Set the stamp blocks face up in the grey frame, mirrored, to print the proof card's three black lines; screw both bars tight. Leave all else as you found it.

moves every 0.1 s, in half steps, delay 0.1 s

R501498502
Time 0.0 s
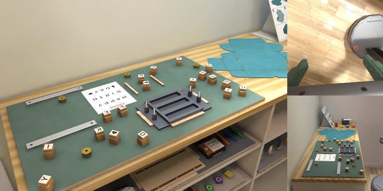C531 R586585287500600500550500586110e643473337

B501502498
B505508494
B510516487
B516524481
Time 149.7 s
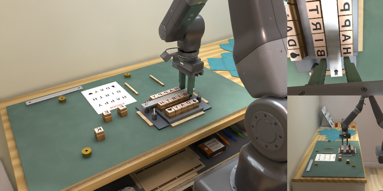C531 R534620452500600500450500586032e540484401

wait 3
R499480498500500500507
R496460500
R475452503
R448454507
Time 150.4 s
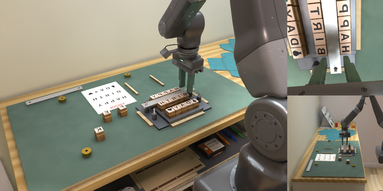C531 R534617452500600500450500586032e541482398

R424468512
R412484515
R404496517
R399498517
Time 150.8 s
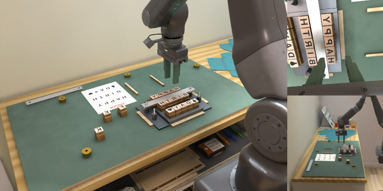C531 R521609455500600500450500586039e536482395

R399498517
R402498518
R402500518
R401500516
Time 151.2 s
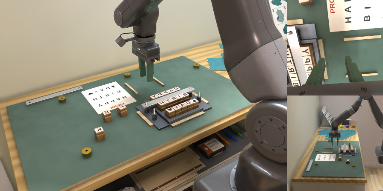C531 R497609460501600500450501586039e525488398

R399498517
R400498518
R402500518
R402500518
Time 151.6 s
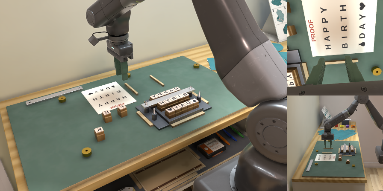C531 R474609464501600500450501586039e514496401

R402498518
R402498518
R402500518
R404502517
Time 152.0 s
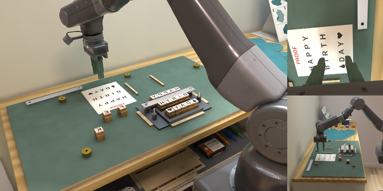C531 R452609469501600500450501586039e502507403

R408506517
R419512516
R445520510
R469522506
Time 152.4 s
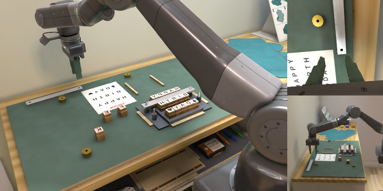C531 R432611473501600500450501586039e490523407

R487512502
hold
hold
hold
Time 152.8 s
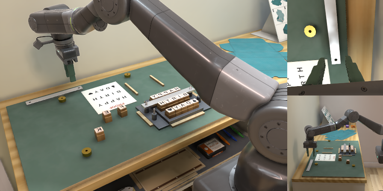C531 R427614474500600500450500586039e487529407

hold
hold
R504498500
R505498502
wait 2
R504498498
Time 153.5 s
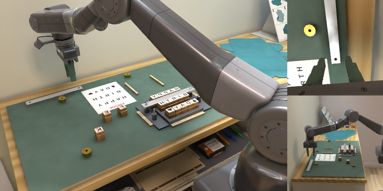C531 R428614474500600500450500586039e487529408

hold
R504506498
R502522499
R502536499
R502542499
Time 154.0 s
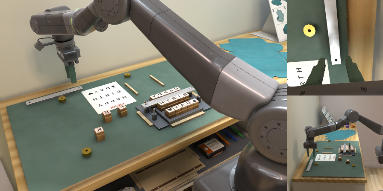C531 R428616474500600500450500586039e487530408

R504540498
R504536498
R502524499500498500461
R502512499
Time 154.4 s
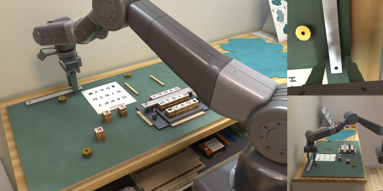C531 R428625474500600500450500586039e486534409

hold
hold
hold
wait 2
R504480498
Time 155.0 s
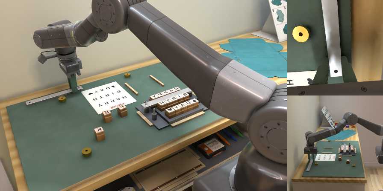C531 R428627474501600500449501586023e485535409

R504460498
R504436498
R508426498
R534432493
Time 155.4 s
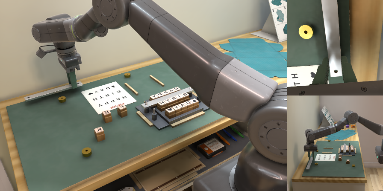C531 R428622474501600500449501586023e486531408

R563448483
R588466476
R600484473
R606494472
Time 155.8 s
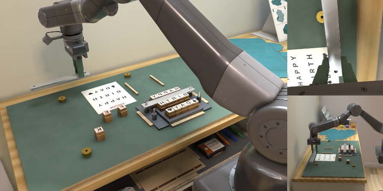C531 R440609470500600500449500586023e495515404

R608496471
R610496470
R608498471
R608498471
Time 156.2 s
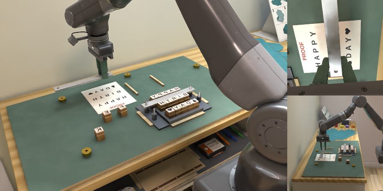C531 R463608464500600500449500586023e508499400

R608498471
R607496469
R607498469
R608498471
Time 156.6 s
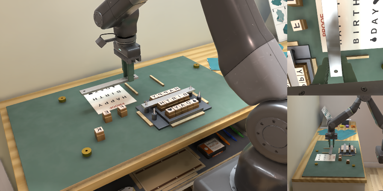C531 R486608457500600500449500586023e521489396

R606498472
R606498472
R607498469
R607498469
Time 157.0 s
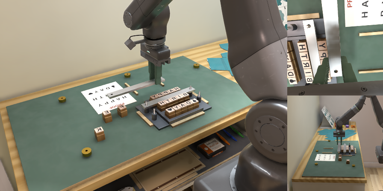C531 R510608451500600500449500586023e533482392

R604500471
R594506475
R580512478
R556516482500500500500
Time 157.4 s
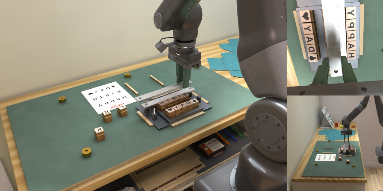C531 R532609444500600500449500586023e543477389

R532518489
R514512496
R504504498
hold
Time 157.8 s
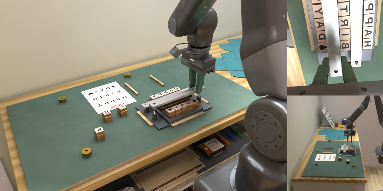C531 R540613442500600500449500586023e546477390

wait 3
R497498499
R496500497
hold
hold
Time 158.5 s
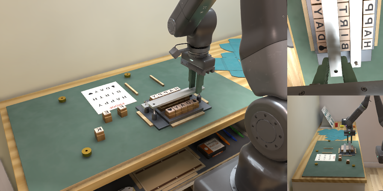C531 R540613442500600500449500586023e545478390

hold
R502502499
R502508499
R502510499
R501510497
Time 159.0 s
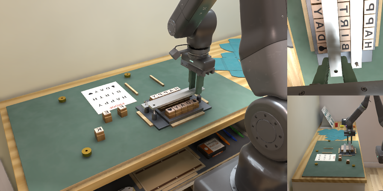C531 R540614442500600500449500586023e545478391

R501510497
R499512498
R499514498
R499516498
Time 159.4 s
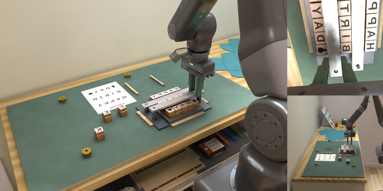C531 R540616442500600500449500586023e544479394

R501512497
R501508497
hold
hold
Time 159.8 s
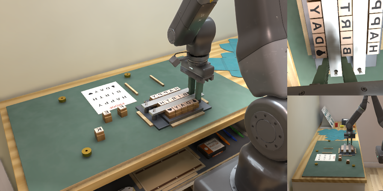C531 R540620442500600500449500586023e543481396

hold
R502500499500500500510
R502500499500500500509
hold
R499498498
hold
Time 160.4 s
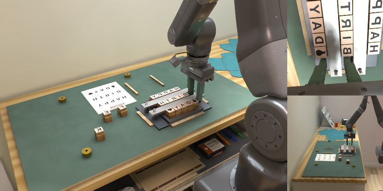C531 R540620442500600500449500586033e543481396

hold
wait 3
R501478497500500500508
R495458498
R468450502500496500500
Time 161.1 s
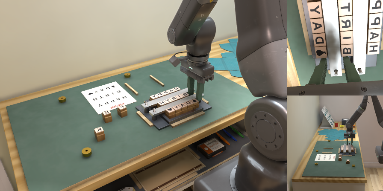C531 R540618442500600500449500586032e544480395

R436456506500492500500
R410472507500484500500
R398486508500480500500
R392496509500476500500
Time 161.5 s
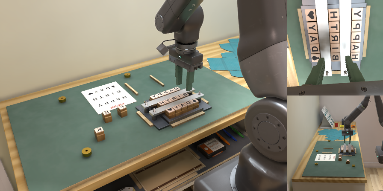C531 R528609443501600500443500582040e541478388

R392500509501476502500
R392500509499476503500
R392498509499474503500
R392498509501474502500
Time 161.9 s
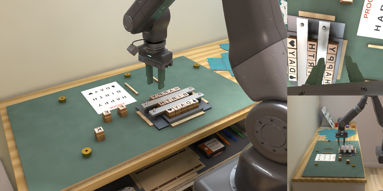C531 R504609446501600500429501571040e530482390

R391500507500476500500
R392500509500476500500
R392498509501476502500
R393498508501476502500
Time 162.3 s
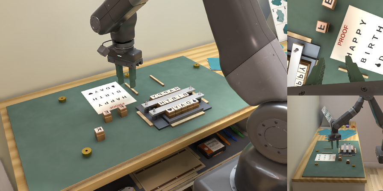C531 R479609449501600500417501556040e517488392

R393498508501474502500
R392500509499474503500
R392498509498476501500
R392500511500476500500
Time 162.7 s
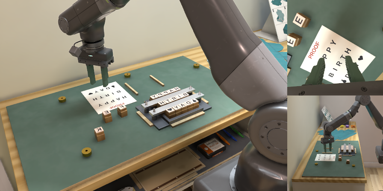C531 R458609451501600500409500541040e505497393

R394500510501476502500
R398506508501480502500
R409512508501484502500
R434520505501490502500
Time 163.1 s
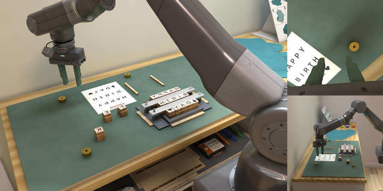C531 R431610454501600500403501523040e491511395

R464522504
R486514502
hold
hold
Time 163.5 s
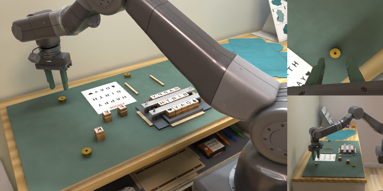C531 R421614455501600500402501518040e485521397

R504496498
R504500498
R502514499
R504528498
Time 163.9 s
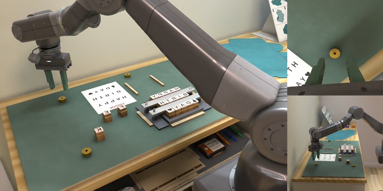C531 R421614455500600500402500518040e485521397

R504540498500498500500
R504542500
R504538500
R502528499500500500460
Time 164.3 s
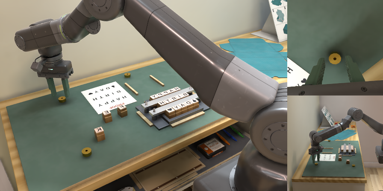C531 R421622455500600500402500517040e483525398

R502516499
R502506499
hold
hold
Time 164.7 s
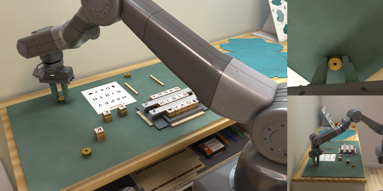C531 R421627455501600500402501517025e482527398

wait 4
R504498500
hold
R504498500
hold
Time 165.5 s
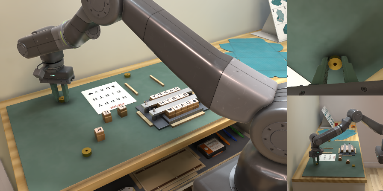C531 R422627455501600500402501517025e482527398

hold
R502480499
R504458498
R509438496
R521432492500496500500
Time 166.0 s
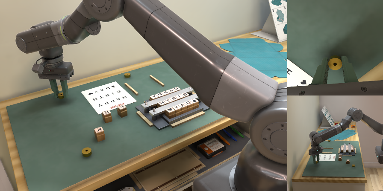C531 R422621455501600500402501517025e483524398

R543438484500486500500
R566452475500480500500
R582470468500476500500
R591486464500474500500
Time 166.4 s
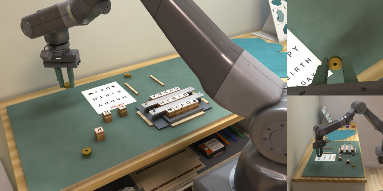C531 R432610451500600500400500506025e491511394

R596494464500472500500
R597496463499472498500
R597498461499472498500
R595498462500472500500
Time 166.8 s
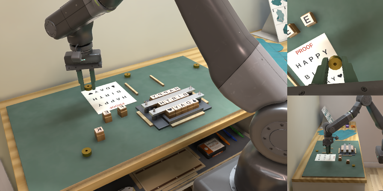C531 R453609442500600500401500485025e503496389

R597498463500472500500
R597498463499472498500
R597498463499472498500
R595498462500472500500
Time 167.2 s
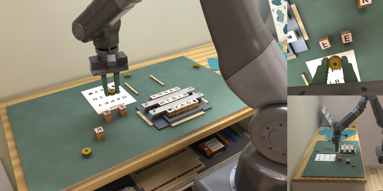C531 R473609434500600500407500464025e515486384

R595498462500472500500
R595500462499474498500
R589504464499478498500
R580508469500482500500
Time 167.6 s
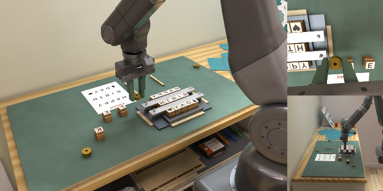C531 R494609425500600500416500446025e526479378

R560512476500488500500
R537516485
R517510494
hold
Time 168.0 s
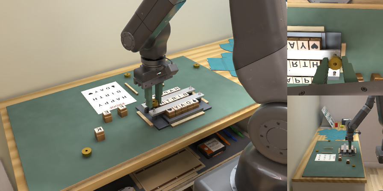C531 R505612421500600500420500440025e531476376

hold
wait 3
R499500498
hold
R500500500
